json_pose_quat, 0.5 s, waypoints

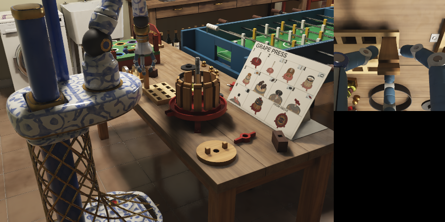R 352 238 119, 0 0 -100, 55 84 0, 40, tips 0 -28 146, 25 14 147, -25 14 146. Base. Camera -315 -1265 707, 41 79 -45, 88 -48 -4
{"arm": {"position": [0.352, 0.238, 0.119], "rotation": [0.001, -0.286, -0.958, 0.002], "gripper": 0.040, "thumb": [0.000, -0.028, 0.146], "index": [0.025, 0.014, 0.147], "middle": [-0.025, 0.014, 0.146]}, "base": [0.000, 0.000, 0.000]}

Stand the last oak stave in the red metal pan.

{"arm": {"position": [0.352, 0.237, 0.118], "rotation": [0.000, -0.286, -0.958, 0.000], "gripper": 0.033, "thumb": [0.000, -0.024, 0.148], "index": [0.022, 0.013, 0.148], "middle": [-0.022, 0.012, 0.147]}}
